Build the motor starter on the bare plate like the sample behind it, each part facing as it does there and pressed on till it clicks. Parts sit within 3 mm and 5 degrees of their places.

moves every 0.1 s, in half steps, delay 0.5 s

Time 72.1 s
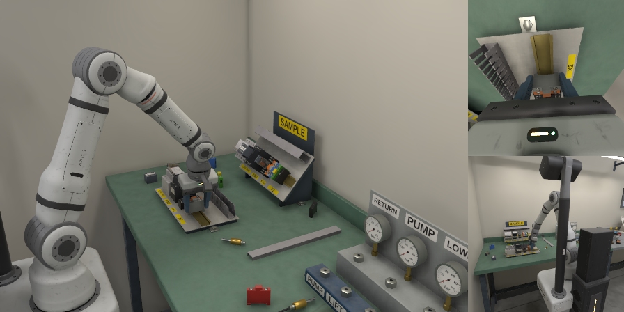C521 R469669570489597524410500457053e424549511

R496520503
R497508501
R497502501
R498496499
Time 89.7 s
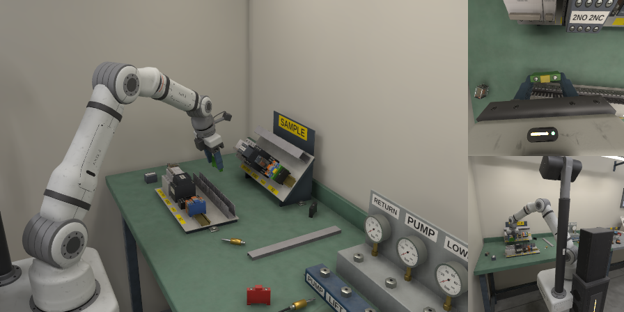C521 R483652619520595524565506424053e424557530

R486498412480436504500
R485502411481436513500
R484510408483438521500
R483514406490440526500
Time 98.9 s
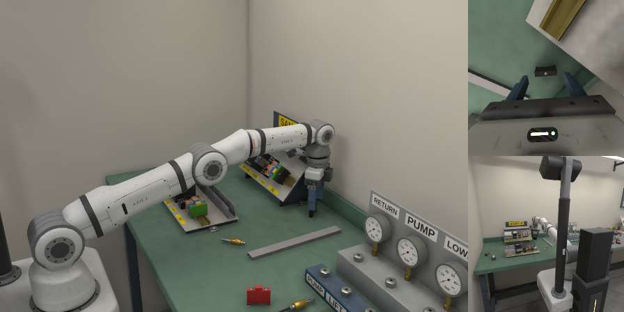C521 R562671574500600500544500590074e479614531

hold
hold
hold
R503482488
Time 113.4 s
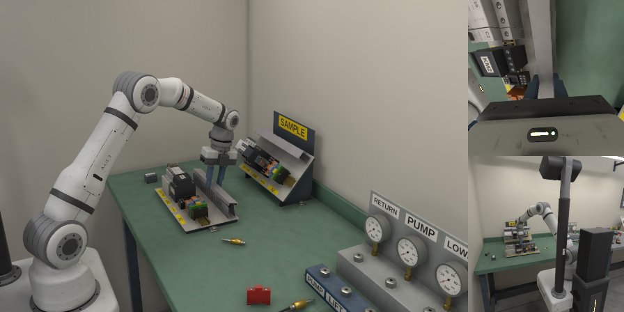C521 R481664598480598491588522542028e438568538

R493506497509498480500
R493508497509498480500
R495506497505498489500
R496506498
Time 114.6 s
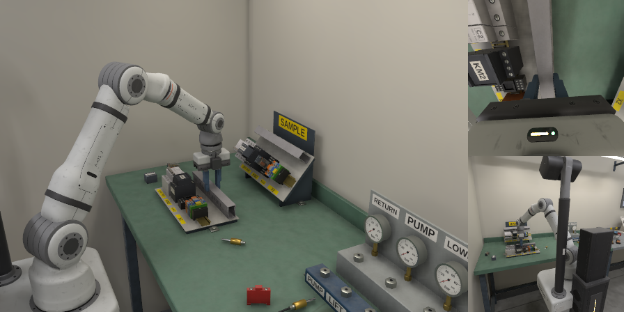C521 R480666597499600500590501543028e431561533

R499522497
R499510497
R499502497
R499496497
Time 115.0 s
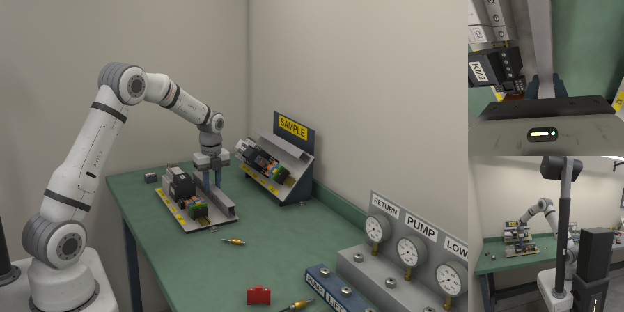C521 R481666598500600501590500543028e431562534

R499494497
hold
hold
R499494497499500502510
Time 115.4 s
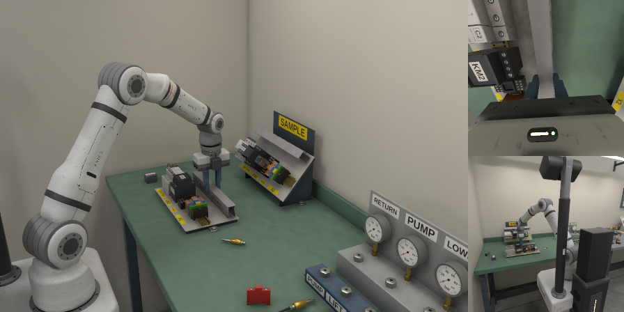C521 R481666598500600500590500543028e431561533

R499494497499500502509
hold
R500498500500500500500
R499494502
R500478500
R500450500501500498536
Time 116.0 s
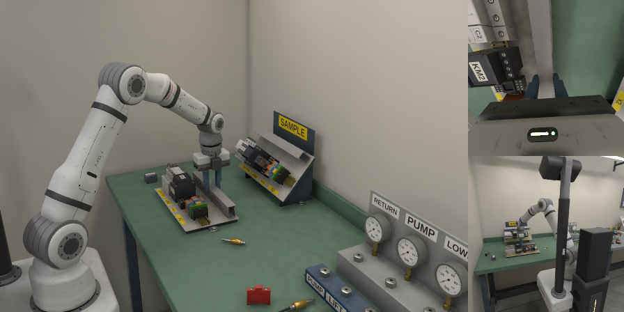C521 R481666597499600500590500543031e431561533

R500418500
R488408516504502500500
R467424546510504498500
R450454578519506492500
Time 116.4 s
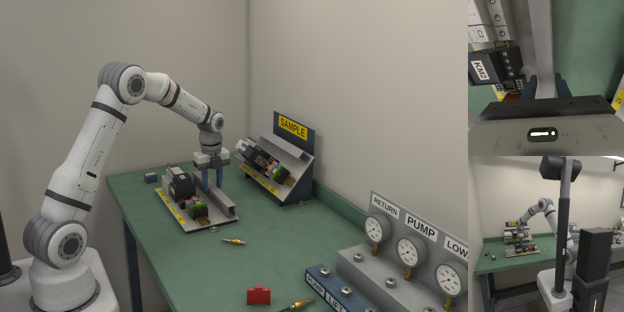C521 R480665597499600500590500543037e430560532

R440476598534510485500
R435490604543512483500
R435498609544514486500
R434506608536516495500
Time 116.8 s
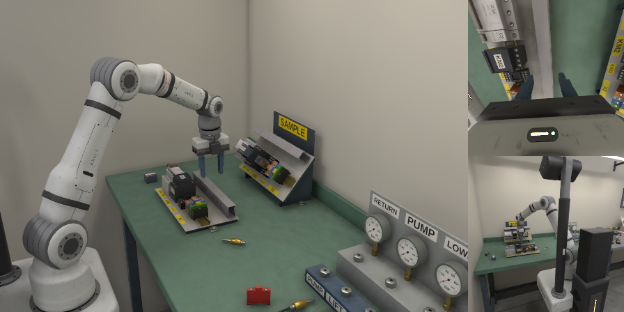C521 R479649600500600503591499542060e425556528

R435516604522516504500
R434526602511514514500
R433536599502512523500
R439546593499510526500
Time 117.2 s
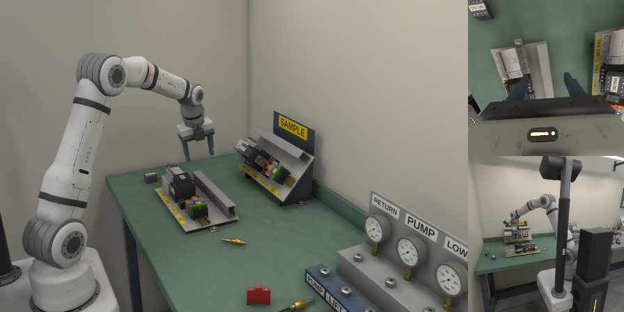C521 R467644620512596526592480532073e417554529

R446554585499508526500
R457560573500506522500
R471560557503504517500
R484550539
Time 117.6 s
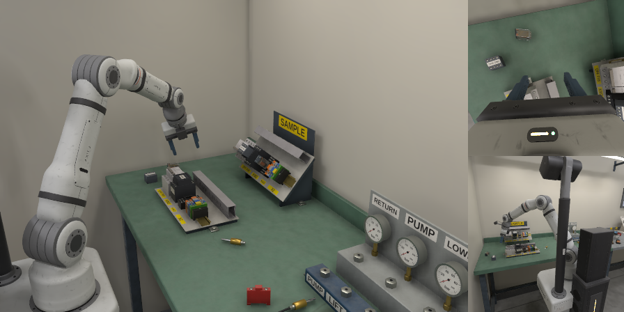C521 R453648642511592537596481519073e415561541

R492536523503502504500
R497522512
R499510506
hold
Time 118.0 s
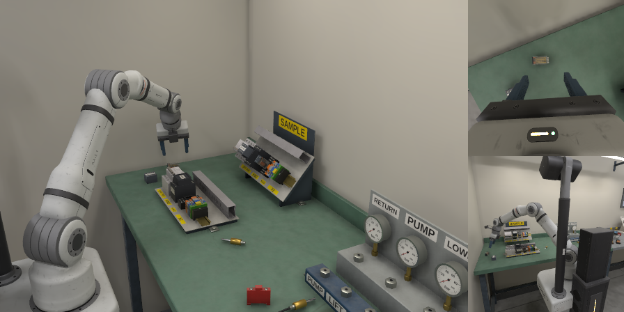C521 R442659658497593536599497514073e416573555

hold
hold
R497508501500502500500
R494520504500504500500
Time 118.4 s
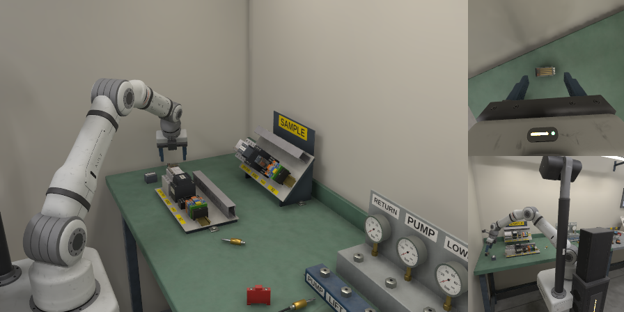C521 R441666663495593537599500512073e417577559

R493534510
R496538514
R498534513
R499526511500500500461
R499514506
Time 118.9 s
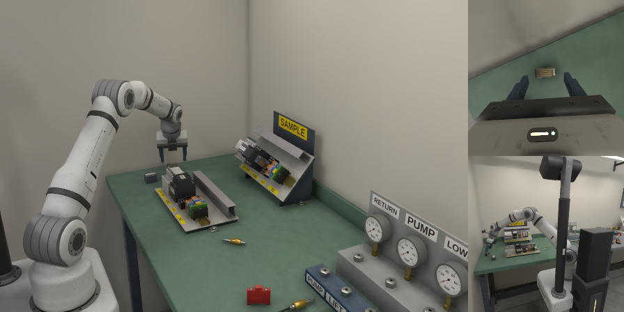C521 R441667663496593537599500511073e417578559

R501508503
hold
R500500500
hold
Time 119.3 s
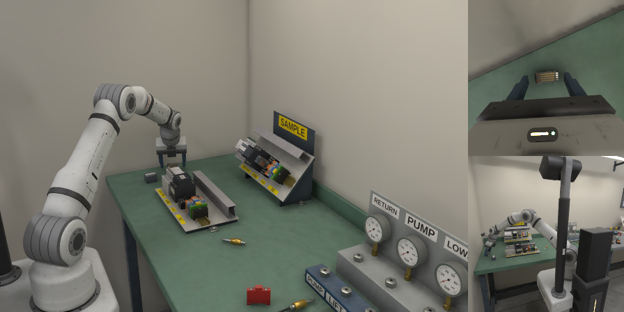C521 R440675666496593537599500511073e417582563

hold
hold
R501484498
R502468496500496500500
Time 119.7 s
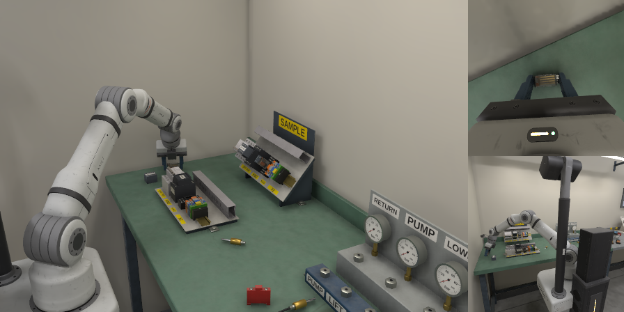C521 R440676666496593537599500511047e417583563

R505456489498476499500
R506458483496454498500
R511468476498444499500
R514478471500444500500
R516496466500446500500
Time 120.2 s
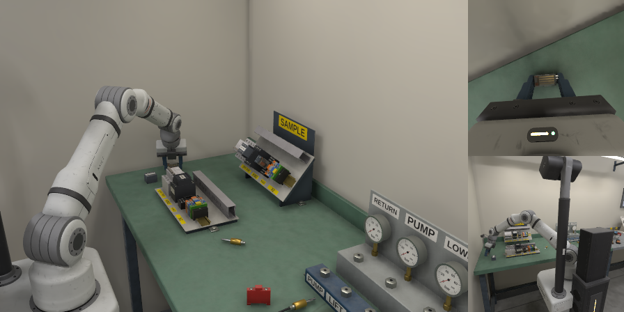C521 R440674666496593537599500511046e417581562

R516510466502452501500
R514522476502470501500
R509528486
R503534495
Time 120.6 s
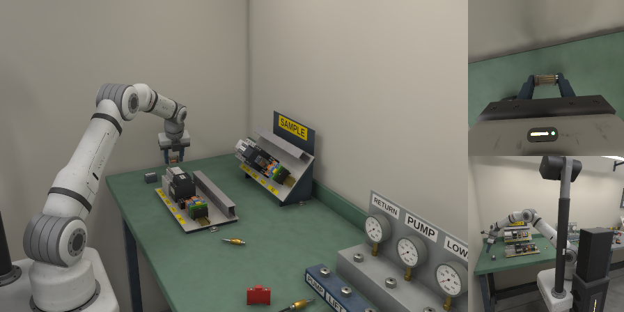C521 R441667662485593533591500541046e421580560

R501536498
R500528500
R500520500
hold
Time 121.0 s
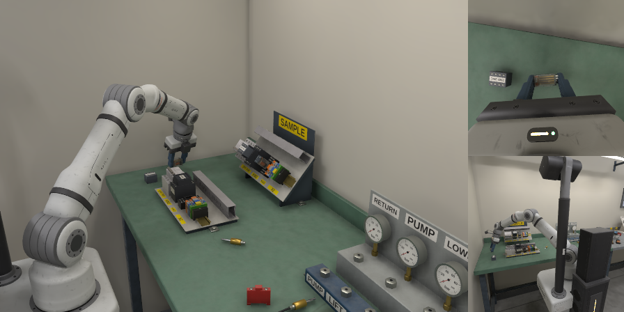C521 R445669657476593529576500565046e425581559

hold
R500502500500500500510
R500502500500500500509
hold
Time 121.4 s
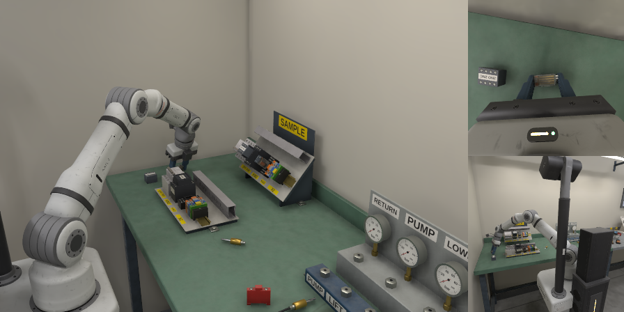C521 R445676656476593529576500565046e425583561

hold
R499496497
R503480493
R507460490501502498492
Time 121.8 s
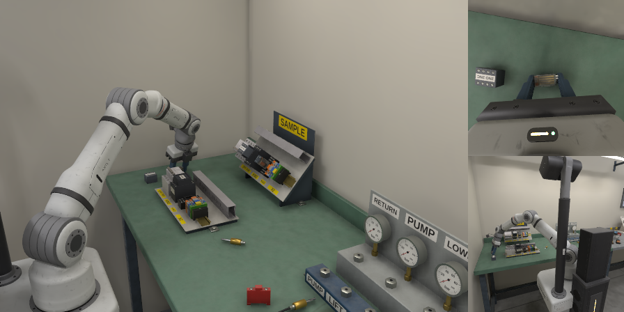C521 R445676656476593529576500565052e426583561

R505444489500514496500
R501442489499526493500
R496456494501544489500
R497476496504558486500
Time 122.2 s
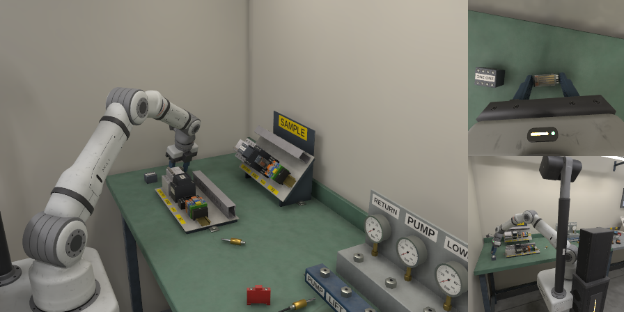C521 R445675656476593529576500565055e425583560

R496488498508564488500
R497492501510562489500
R497492501513558491500
R498494499515552492500
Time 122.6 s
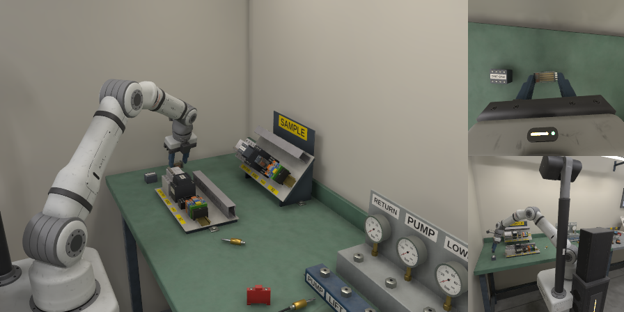C521 R446665654486594532587495550047e421574554

R496494498517548492500
R498496499518544495500
R497496501518540495500
R498496499518536495500
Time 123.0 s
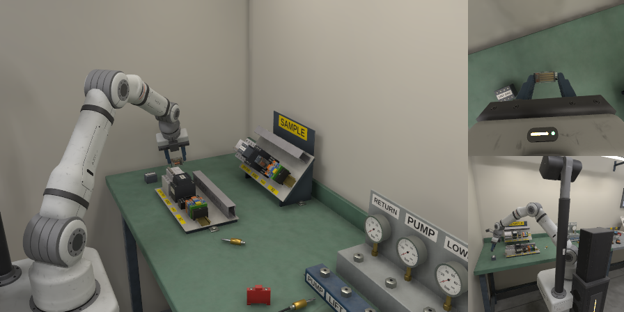C521 R445663654511591539599485507047e414568550

R498498499518534495500
R499498497519532498500
R496498498521532499500
R496496498521532497500
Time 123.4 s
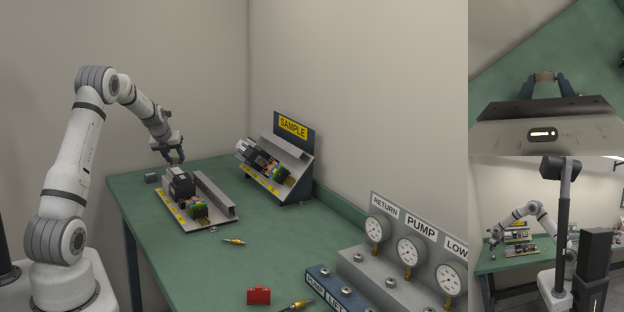C521 R445662654528585544595482474047e409565549

R496498500524532496500
R498498499526532497500
R496500498529532498500
R494502499529530498500
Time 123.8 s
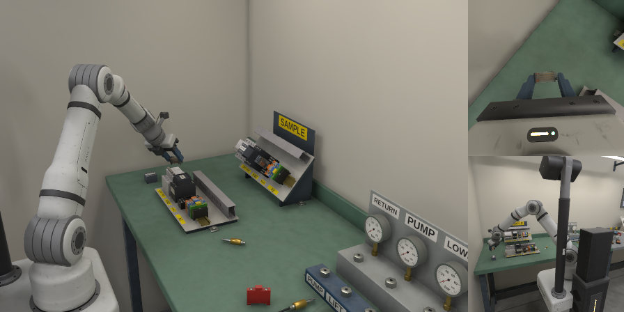C521 R444662653541578547586485450047e405565549

R493514501521520499500
R493522501509510500500
R497518501
R499508502
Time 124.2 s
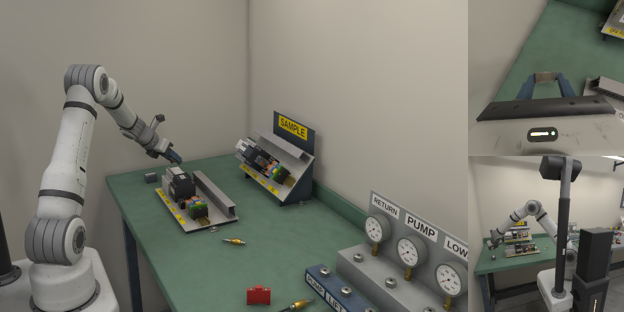C521 R444661653554568550572494430047e402565550

hold
hold
hold
R505486503498498499496
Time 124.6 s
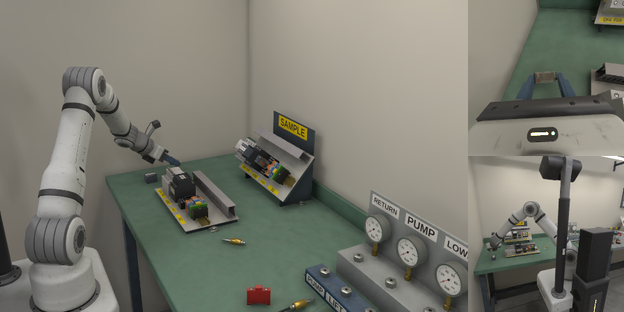C521 R442665653559563550564500424047e400567553

R509474504496494500500
R509478504485486499500
R506490501473478501500
R502498501471472502500
R502498501471470502500
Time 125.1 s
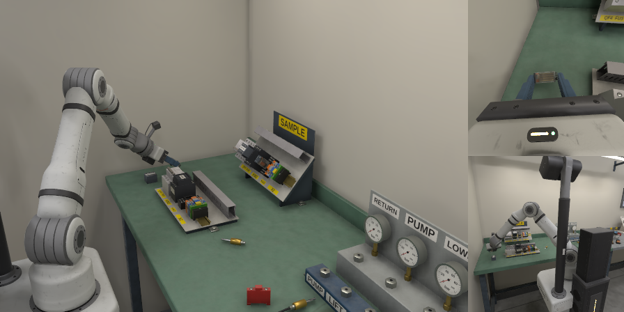C521 R442665654559563550565500424047e400567553

R502500501473470501500
R499502502472470502500
R499502502474468503500
R500502500474466503500
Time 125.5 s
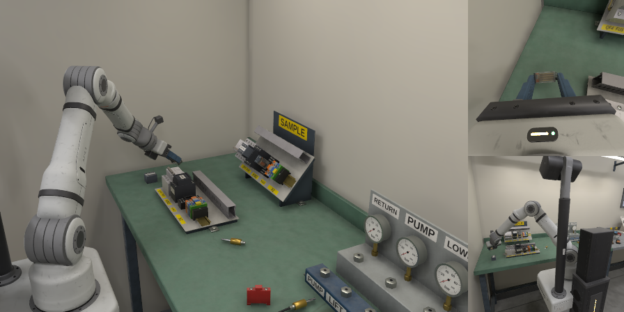C521 R444661654553570548573490432046e403566551

R500502500474464503500
R500502500476462504500
R500502500476458504500
R501502498475454506500
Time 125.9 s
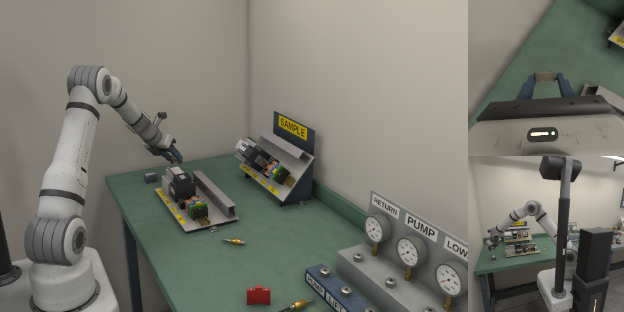C521 R444662655542580543586481453046e406566550

R500502500476450509500
R500504500477446511500
R500504500479440512500
R500504500481438513500
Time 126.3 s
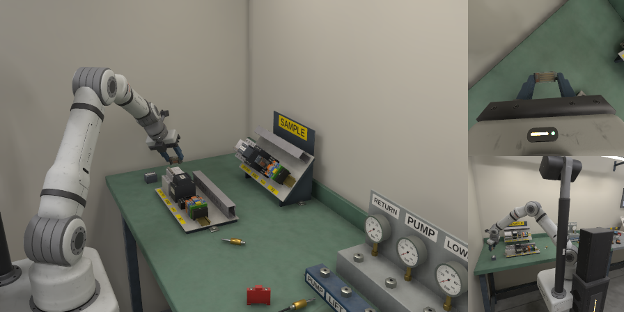C521 R444662655529588538595477480046e409568552

R500506500483436516500
R502508501488440516500
R507518503492460512500
R509526504497482505500
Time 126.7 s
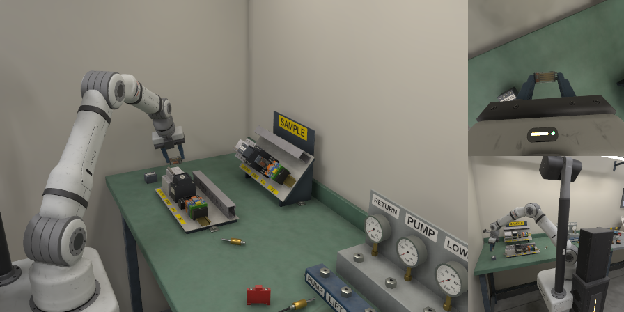C521 R444663655510595529597484520046e415572555

R505534503
R504534502
R500528500
R500520500
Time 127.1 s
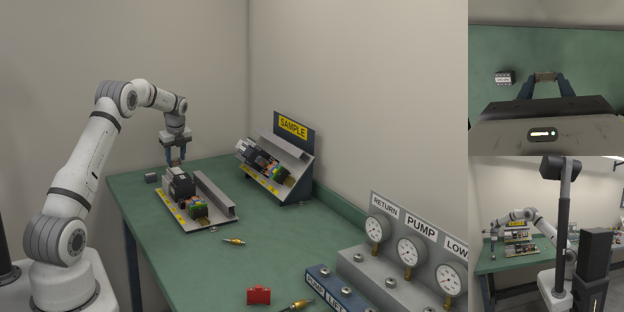C521 R444664655488598518580499560046e421581561

R500510500
hold
hold
R500504500499500497510
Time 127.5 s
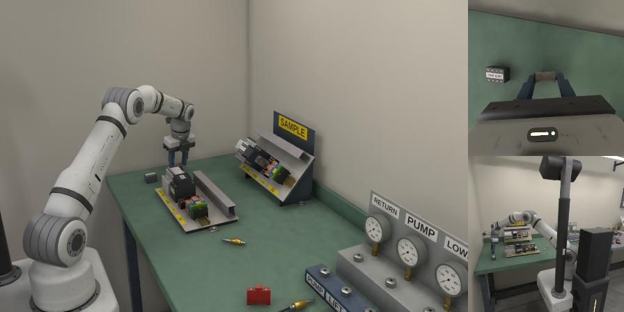C521 R445671655486598517578500563046e422584563

R500504500499500497508
hold
hold
R501486498
R501464494502500501500
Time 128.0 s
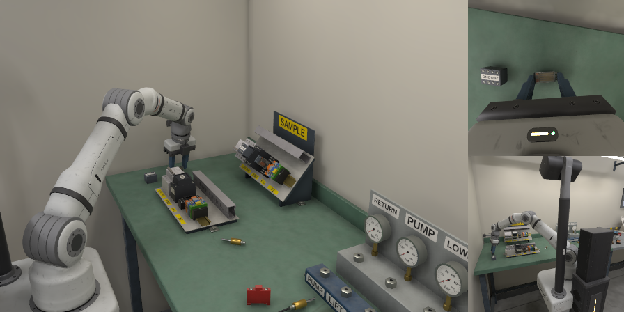C521 R445673655486597517578500563046e422585563

R501454494504512497493
R496460494506534492500
R493474497509552485500
R495482497515560483500
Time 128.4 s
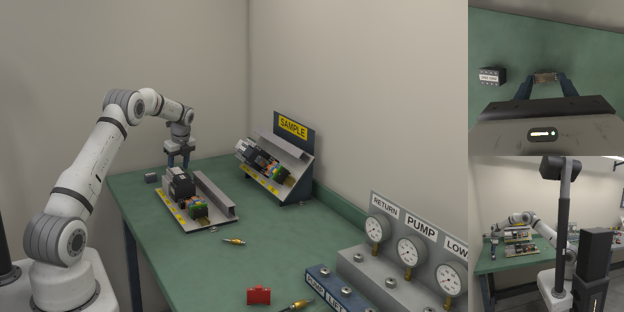C521 R445673655487598517578500563054e422584563

R498488499518562484500
R500492500519562487500
R498494499523558489500
R497494501524554491500
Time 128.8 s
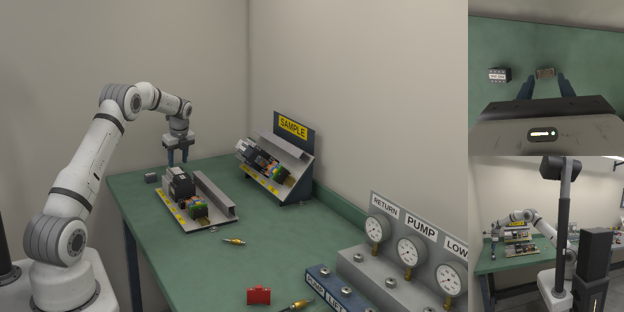C521 R445665654494597521587495550047e418576558

R498494499526548492500
R498496499525544494500
R498496499525542494500
R498496499524538496500
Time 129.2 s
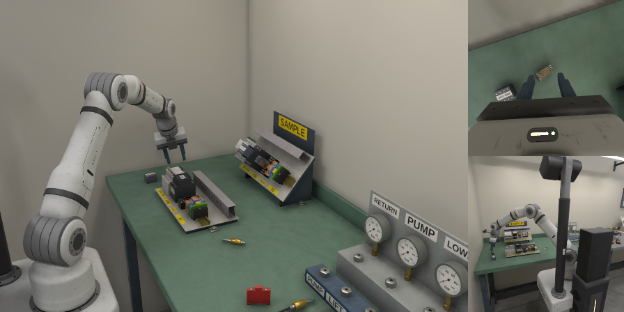C521 R445663654517593531598480506047e412569553

R498496499526536497500
R498496499528534498500
R496496498529534498500
R496498498529532498500
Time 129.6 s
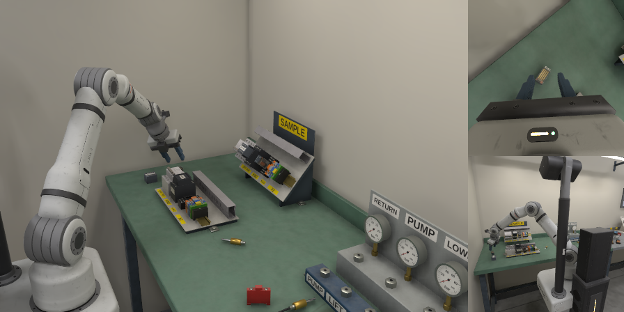C521 R445662654534586539593477470047e407567551

R496498498532532497500
R496500498534532498500
R495506497527526499500
R492518498515514501500
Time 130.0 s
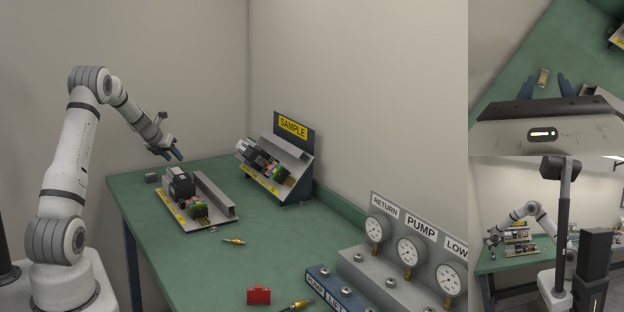C521 R444662654547576544581483444047e404566550

R494520499
R498514499
hold
R502502501
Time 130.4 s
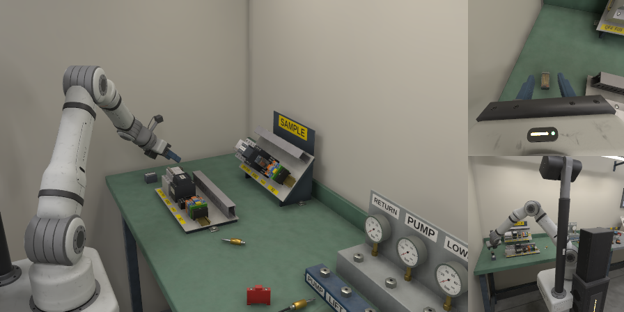C521 R443662654558565549566497425047e400567552

R502500501
hold
hold
hold
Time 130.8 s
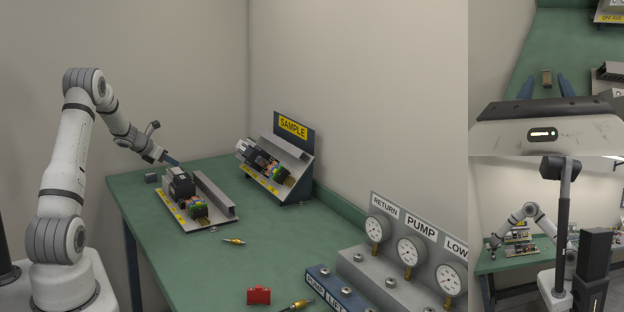C521 R442665653560563549563500422047e400568553

R505508503501502498500
R513518506
R517534510500502500500
R518540513
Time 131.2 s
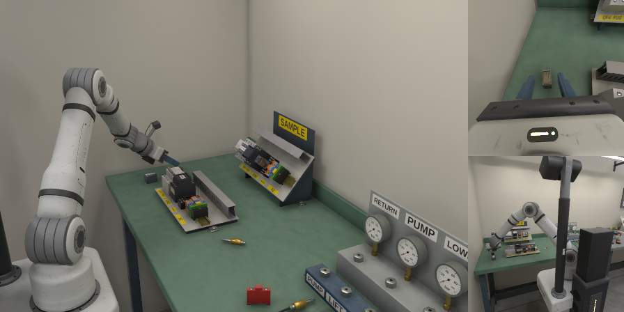C521 R443665654560563549563500422047e400568553

R515538511
R509528509500500500462
R505516504
R501508503
